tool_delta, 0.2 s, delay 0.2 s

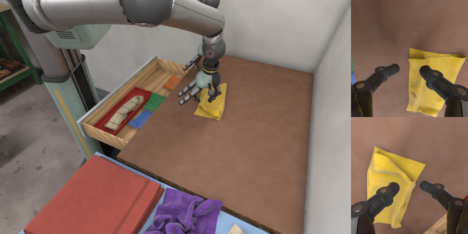R 109 547 660, -4 99 10, -100 -4 -8, 30, tips 0 -25 145, 23 99 132, 0 23 146, -23 100 131. L 139 567 900, -4 99 -15, 95 -1 -30, 30, tips 0 25 145, 23 -101 131, 0 -23 146, -23 -100 131. Base. Camera 1429, -1 70 71, 100 2 0

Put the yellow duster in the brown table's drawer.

R508494486500500491501t500499500i500503497m500501500r500503497 L495501481498500485501t500501500i500497497m500500500r500498498 B500500500
